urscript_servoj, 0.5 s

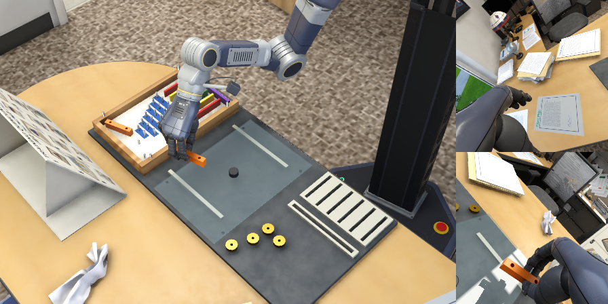R joints 58 26 -35 97 31 -81 -21, 500 -358 112, 4 1 -100, 99 10 4, 9, tips 15 34 124, 23 59 125, 6 58 125, -10 43 56, -22 42 51. L joints 74 82 -32 115 83 -115 29, 371 334 413, 0 0 -100, -100 0 0, 96, tips 15 12 123, 21 -106 124, 4 -106 125, -13 -107 122, -28 -104 102. Torso joints 554. Base. Camera 1179 297 1189, -52 -40 -76, -58 82 -4
servoj([1.0106, 0.4474, -0.6175, 1.6888, 0.5468, -1.4071, -0.3640]) # right
rq_move(230) # right
set_thumb([0.015, 0.034, 0.124]) # right
set_index([0.023, 0.059, 0.125]) # right
set_middle([0.006, 0.058, 0.125]) # right
set_ring([-0.010, 0.043, 0.056]) # right
set_little([-0.022, 0.042, 0.051]) # right
servoj([1.2868, 1.4296, -0.5605, 2.0071, 1.4526, -2.0144, 0.5024]) # left
rq_move(0) # left
set_thumb([0.015, 0.012, 0.123]) # left
set_index([0.021, -0.106, 0.124]) # left
set_middle([0.004, -0.106, 0.125]) # left
set_ring([-0.013, -0.107, 0.122]) # left
set_little([-0.028, -0.104, 0.102]) # left
set_torso([0.554])
set_base([0.000, 0.000, 0.0000])

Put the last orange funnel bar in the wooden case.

servoj([1.1185, 0.4738, -0.5203, 1.6092, 0.3699, -1.3439, -0.1600]) # right
rq_move(255) # right
set_thumb([0.016, 0.047, 0.120]) # right
set_index([0.022, 0.053, 0.123]) # right
set_middle([0.006, 0.053, 0.123]) # right
set_little([-0.021, 0.041, 0.051]) # right
servoj([1.2876, 1.4264, -0.5626, 2.0091, 1.4503, -2.0130, 0.5012]) # left
set_torso([0.555])
